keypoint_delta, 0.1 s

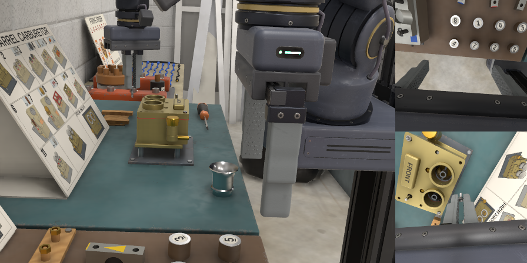R -135 188 950, 0 100 0, -86 0 -51, 8. L 62 140 350, 0 100 0, -3 0 100, 110. Base. Camera 1128, 1 30 96, 100 -5 0

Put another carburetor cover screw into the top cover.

R513496474492499496508499498 L500500500 B500500500
